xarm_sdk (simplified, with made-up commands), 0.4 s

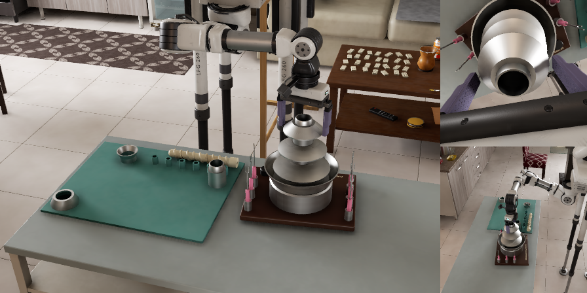R 632 322 243, 0 0 -100, -20 -98 0, 110. Base. Camera 1972 572 1024, -80 -29 -53, -32 95 -4
arm.set_servo_cartesian([631.8, 321.7, 242.8, -179.8, 0.1, -11.4])
arm.set_gripper_position(850)
base.move(0.0, 0.0, 0.0)

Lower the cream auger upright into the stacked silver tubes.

arm.set_servo_cartesian([628.3, 307.9, 298.1, -179.8, 2.0, -15.2])
arm.set_gripper_position(780)
base.move(0.1, 0.0, 0.0)
